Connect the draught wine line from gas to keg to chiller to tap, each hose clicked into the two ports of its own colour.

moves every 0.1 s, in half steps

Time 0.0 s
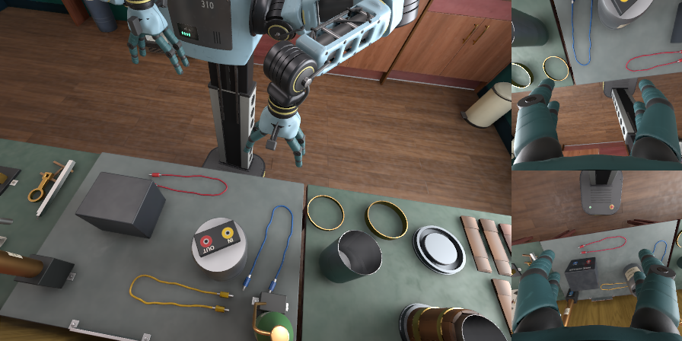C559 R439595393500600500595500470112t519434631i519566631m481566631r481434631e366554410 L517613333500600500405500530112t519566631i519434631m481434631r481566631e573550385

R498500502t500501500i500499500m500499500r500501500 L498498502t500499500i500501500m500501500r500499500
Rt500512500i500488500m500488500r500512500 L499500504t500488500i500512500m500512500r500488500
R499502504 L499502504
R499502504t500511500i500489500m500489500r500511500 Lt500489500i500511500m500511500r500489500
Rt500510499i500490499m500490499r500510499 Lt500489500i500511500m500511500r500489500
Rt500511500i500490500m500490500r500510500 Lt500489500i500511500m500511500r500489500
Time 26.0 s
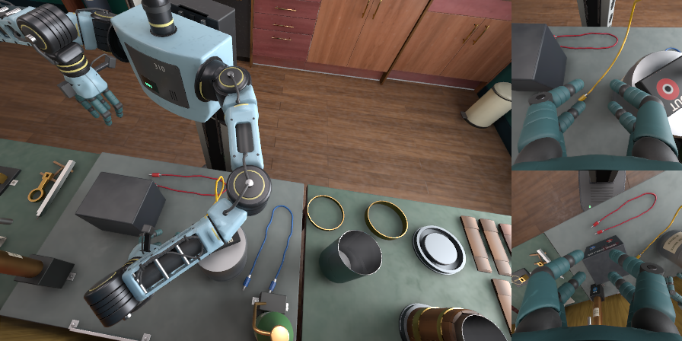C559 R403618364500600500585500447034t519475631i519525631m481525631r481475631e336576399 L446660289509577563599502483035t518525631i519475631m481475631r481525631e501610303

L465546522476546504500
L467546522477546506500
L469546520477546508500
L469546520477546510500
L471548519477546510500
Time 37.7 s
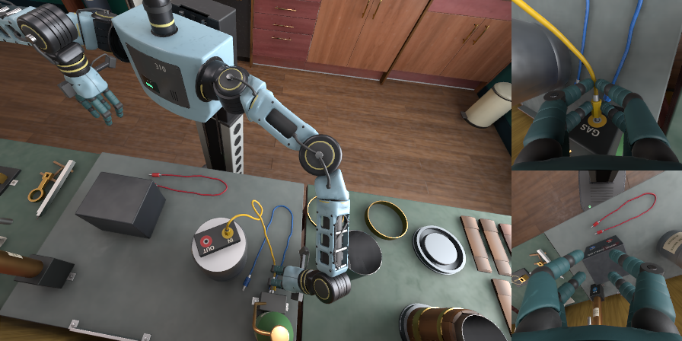C559 R403618364500600500585500447034t519475631i519525631m481525631r481475631e336577399 L524696271452586517584550482001t518505632i519489632m481487630r481512630e542607325

hold
L499498492
L497498484
L495498481
L495498481
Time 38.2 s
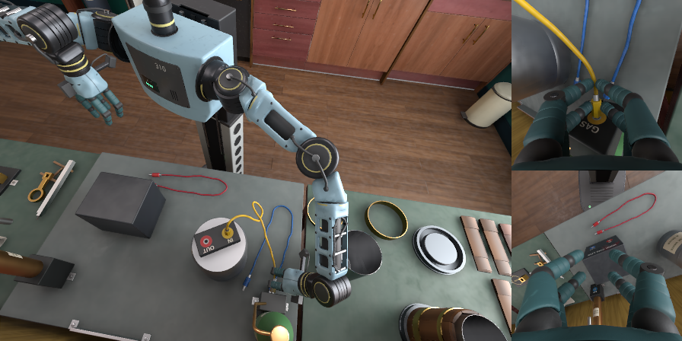C559 R403617364500600500585500447034t519475631i519525631m481525631r481475631e336577399 L524696269452586517584550482001t518505632i519488632m481487630r481512630e541607324

L495498481
L494498479
L496498478
L496498487
L498498498
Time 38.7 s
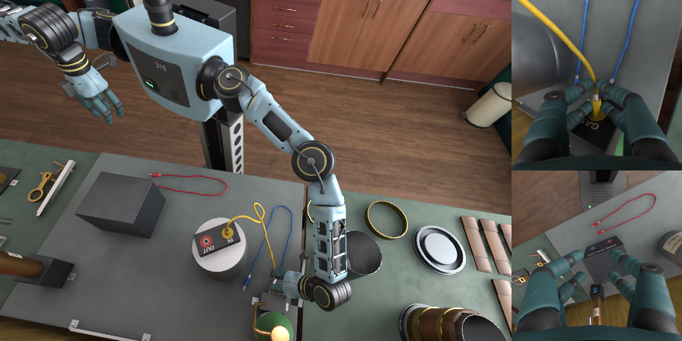C559 R403617365500600500585500447034t519475631i519525631m481525631r481475631e336577399 L524696268452586518584550482001t518505632i519488632m481487630r481512630e539609322

L499498506
L499498508
hold
hold
hold
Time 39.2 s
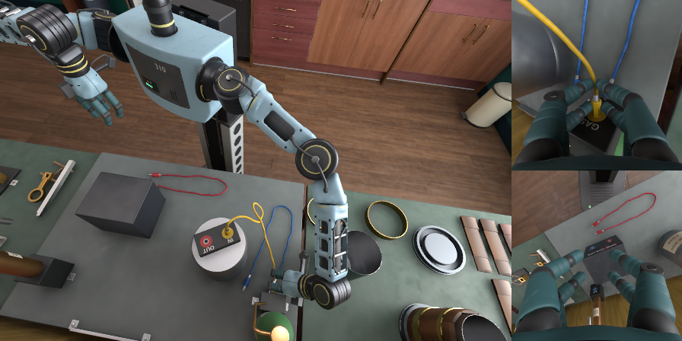C559 R403618364500600500585500447034t519475631i519525631m481525631r481475631e336577399 L524696268452586517585550482001t518505632i519488632m481487630r481512630e540608324

hold
hold
R506544501 Lt500472481i500541470m500535477r500465477
R512590498 L503492506t500482488i500531480m500526485r500474485
R517626495 L519464515t500503497i500507494m500506497r500495497
R517636495500502498500e505552471 L539430524t500517499i500489498m500490501r500511501
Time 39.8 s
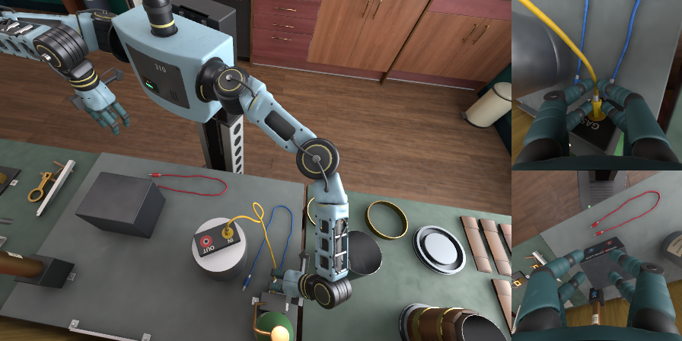C559 R404629363500600501585501447034t519475631i519525631m481525631r481475631e336581396 L524695268452586517584550482001t518507631i519489632m481488630r481513630e541607324

R518622499497512496500 L548398530t500520499i500484499m500486501r500513501
R517602503495526495500 L544382529t500517501i500483502m500484503
R512582500492538491500 L532376521t500507500m500492501r500508501
R508572499490544490500 L523372514
R506568497490548490500e491524506 L514370512e524490544
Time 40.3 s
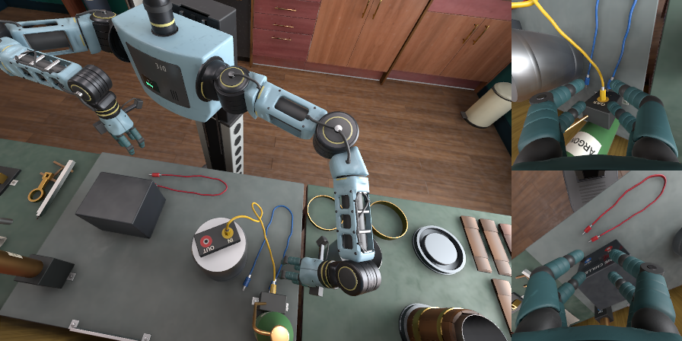C559 R407649362503600498574496433034t519475631i519525631m481525631r481475631e335590394 L532673273452586516585550482033t518525631i519476631m481475631r481524631e550600336

R506566499490548490500e494532503 L509368517
R508564501488550492500 L501370526
R509564503488550492500 L491376538
R509564503488550492500 L478386557
R509564503487548494500 L468402569
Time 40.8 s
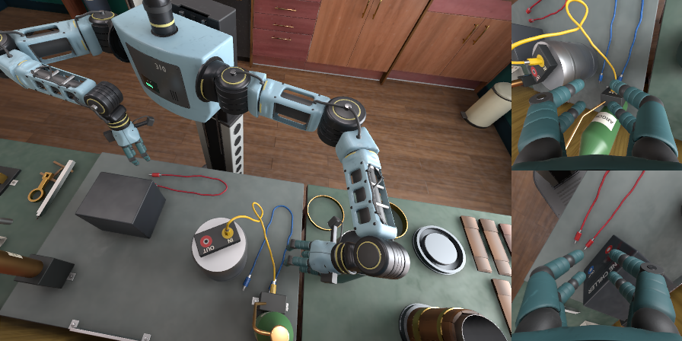C559 R409663361507599489546487412034t519475631i519525631m481525631r481475631e335597394 L532648278452587516585550482034t518525631i519475631m481475631r481525631e555599346

R507564505487548494500 L472432558e517502550
R507564507487548494500
R506564509487550496500
R506564511487550496500
R504564513486550499500
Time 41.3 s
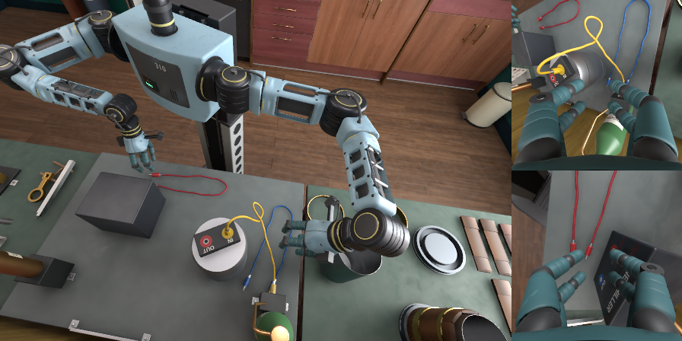C559 R410676361504598478514478403034t519475631i519525631m481525631r481475631e336606392 L529640284452586516585550482034t518525631i519475631m481475631r481525631e557599352

R504564513486550499500 L499498504500500500500
R504564513486550501500
R504560513486546501500
R504544509490534500500
L498498502
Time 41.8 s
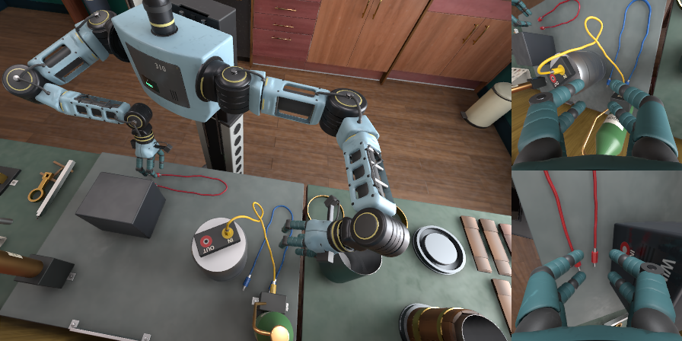C559 R411689363495595470483469406034t519475631i519525631m481525631r481475631e340618390 L529640285452586516585550482034t518525631i519475631m481475631r481525631e557599352

hold
hold
hold
hold
hold
R497528492502500502500t500504501i500495500m500495500r500505500e505506495
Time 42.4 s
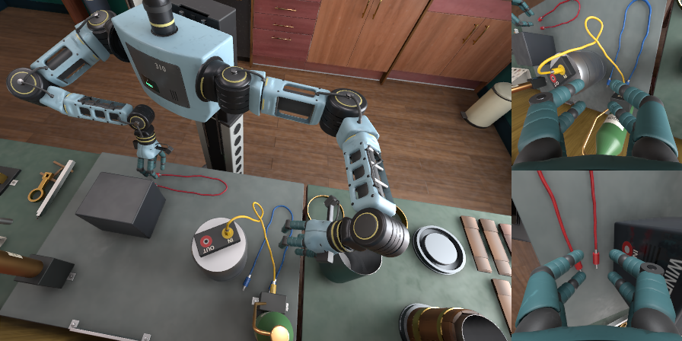C559 R411690363494595469479469407034t519475631i519525631m481525631r481475631e341620390 L529640285452586516585550482034t518525631i519475631m481475631r481525631e557599352

R493556483504500501500e511514494
R492580477506500501500t500504500i500495500m500495500r500505500e515524495
R491584475t500504499i500495499m500495499r500505499e518530497
R493572481504498499500t500510497i500485495m500485495r500515495
R494554487t500504499i500495498m500495498r500505498
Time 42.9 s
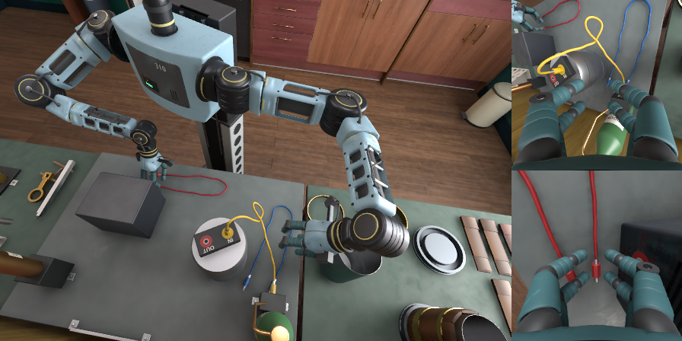C559 R410704359494596472480472406019t519482630i519517630m481517630r481483630e343624390 L529640284452586516585550482034t518525631i519475631m481475631r481525631e557599352

R497532494502500500500t500499501i500502501m500502501r500498501
R500516498506500499500
R501506506514500498500r500494502
R502504510523500494500i500503501m500503501
R501506514531500492500t500497501
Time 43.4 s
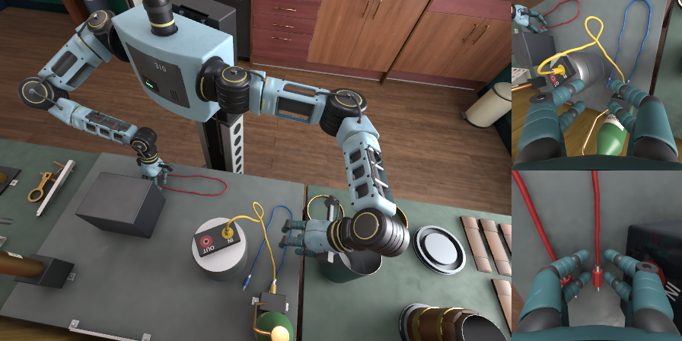C559 R410708358495598479480478405019t519483630i519518631m481518631r481483630e344625389 L529640285452586516585550482034t518525631i519475631m481475631r481525631e557599352

R501506516535500492500t500496501r500497501
Rr500496501
R502504510516500497500t500495501
R501502506r500495501
Rt500495502
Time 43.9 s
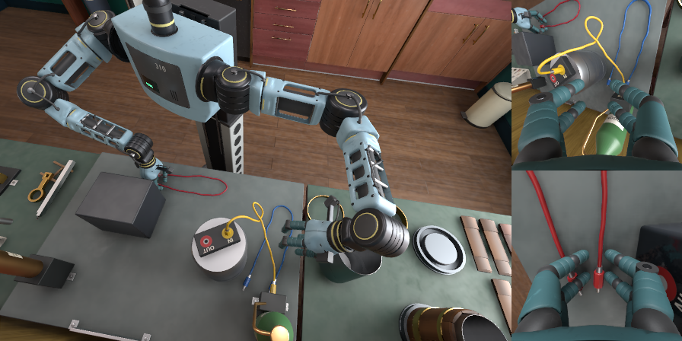C559 R410708360499600494479494402021t519482630i519519631m481519631r481482630e345625389 L529640285452586516585550482034t518525631i519475631m481475631r481525631e557599352

hold
hold
Rt500495501r500497501
Rr500498501
Rt500503501i500495500m500495500r500504501
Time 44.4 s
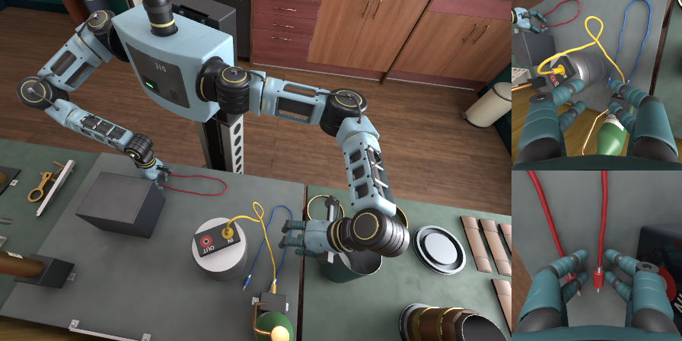C559 R410708360499600495479495402022t518481631i519519631m481519631r481480631e345625389 L529640285452586516585550482034t518525631i519475631m481475631r481525631e557599352

Rt500505500r500505500
Ri500495500m500495500r500505500
Rt500506500i500495500m500494500r500506500
Rt500506500i500495500m500495500r500506500
Rt500505500i500495500m500499500r500503500
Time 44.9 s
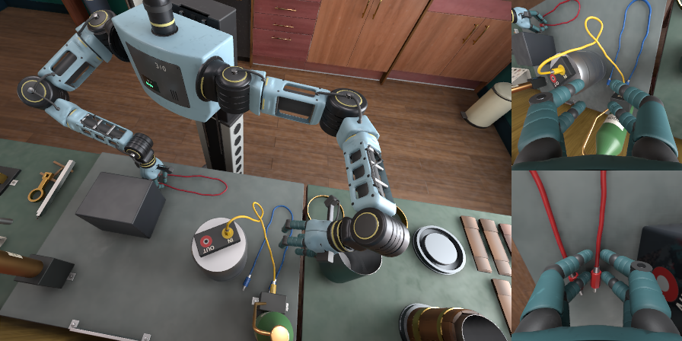C559 R410708361498600495479495402007t518489631i519512631m481513632r481484632e345625389 L529640285452586516585550482034t518525631i519475631m481475631r481525631e557599352

Rt500506500i500495500r500501500
Rt500506500i500494500r500501499
Rt500506499i500494499m500500499
Rt500507499i500495499
Rt500510495i500486493m500486494r500513495
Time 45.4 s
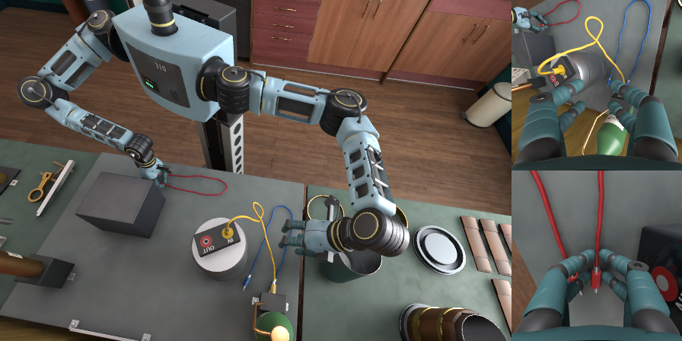C559 R410708361499600495479495402003t518491633i519511633m481515631r481484631e345624389 L529640285452586516585550482034t518525631i519475631m481475631r481525631e557599352

Rt500520489i500472483m500472486r500528486
Rt500528482i500460471m500461475r500539476
Rt500529482i500460470m500462474r500539475
R498490500
R498450502e491470494
